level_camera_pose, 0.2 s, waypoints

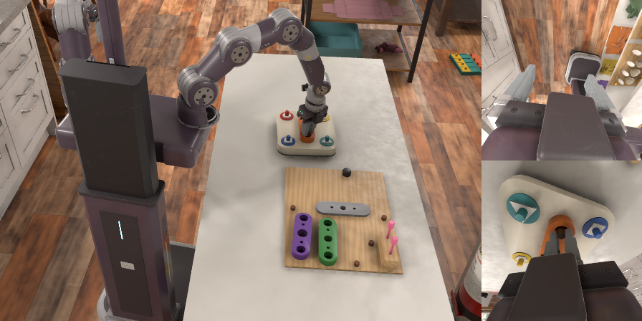R 258 1145 1533, -8 99 15, -88 0 -47, 15. L -564 932 1822, 0 100 0, 98 0 -22, 94. Base. Camera 1219, 1 64 76, 100 -1 0
R564786633492599515412500453015 L359733706500600500598500478094 B500500500

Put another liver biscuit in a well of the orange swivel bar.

R564786633492599515412500453054
